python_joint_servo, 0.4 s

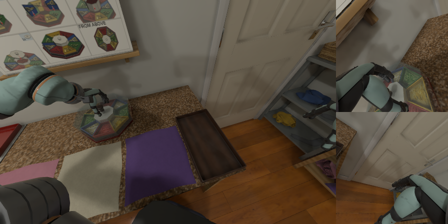R joints 68 92 -35 131 -135 94 -147, 480 -270 975, 0 0 -100, 100 0 0, 81, tips 13 -10 103, 18 89 104, 3 89 105. L joints 122 129 -105 139 -132 79 -142, 402 415 953, 0 0 -100, -94 -34 0, 59, tips 12 -3 104, 18 -75 105, 3 -75 105. Torso joints 156. Base. Head 20 36. Camera 201 30 1264, 60 28 -75, 33 -94 -8
right.servo_j([1.183, 1.599, -0.611, 2.293, -2.349, 1.635, -2.559])
right.gripper.move(0.081)
right.move_thumb(0.013, -0.010, 0.103)
right.move_index(0.018, 0.089, 0.104)
right.move_middle(0.003, 0.089, 0.105)
left.servo_j([2.129, 2.248, -1.827, 2.422, -2.306, 1.377, -2.485])
left.gripper.move(0.059)
left.move_thumb(0.012, -0.003, 0.104)
left.move_index(0.018, -0.075, 0.105)
left.move_middle(0.003, -0.075, 0.105)
torso.move(0.156)
base.move(0.000, 0.000, 0.000)
head.move(0.351, 0.621)

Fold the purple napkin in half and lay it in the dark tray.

right.servo_j([1.182, 1.615, -0.598, 2.317, -2.341, 1.637, -2.545])
left.servo_j([2.130, 2.278, -1.818, 2.438, -2.303, 1.381, -2.501])
left.gripper.move(0.060)
left.move_middle(0.003, -0.076, 0.105)
base.move(-0.036, 0.009, 0.010)
